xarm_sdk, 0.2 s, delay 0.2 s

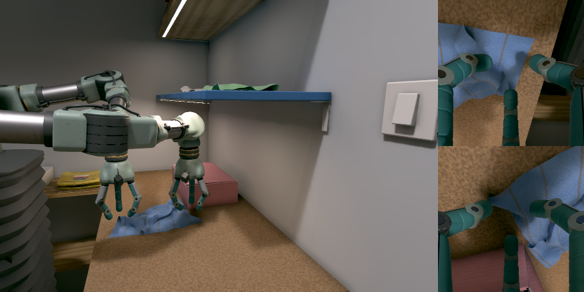R 626 -13 63, 2 4 -100, -65 76 2, 47, tips 0 -32 147, 27 16 147, -27 16 147. L 420 -16 67, 0 0 -100, -83 -56 0, 47, tips 0 31 147, 27 -16 147, -27 -16 147. Base. Camera 458 -805 385, 31 94 -17, 95 -31 1
right.set_servo_cartesian([625.9, -13.2, 63.1, 178.9, 2.1, -139.7])
right.set_gripper_position(282)
right.move_thumb(0.0, -31.6, 146.8)
right.move_index(27.3, 15.6, 146.8)
right.move_middle(-27.2, 16.2, 147.0)
left.set_servo_cartesian([420.0, -15.8, 66.8, 180.0, 0.0, -56.0])
left.set_gripper_position(280)
left.move_thumb(0.0, 31.0, 147.2)
left.move_index(27.2, -16.0, 147.0)
left.move_middle(-27.2, -16.1, 147.0)
base.move(0.0, 0.0, 0.0)

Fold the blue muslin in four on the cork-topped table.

right.set_servo_cartesian([629.9, -17.2, 62.5, 179.1, 1.9, -139.7])
right.set_gripper_position(283)
right.move_thumb(0.0, -31.7, 146.8)
right.move_index(26.6, 15.8, 146.7)
right.move_middle(-27.3, 16.4, 147.0)
left.set_servo_cartesian([418.8, -18.3, 65.8, 179.9, 0.0, -55.1])
left.set_gripper_position(281)
left.move_thumb(0.0, 30.7, 147.1)
left.move_index(27.2, -16.2, 147.0)
left.move_middle(-27.3, -16.3, 147.0)
base.move(0.1, 0.0, 0.0)
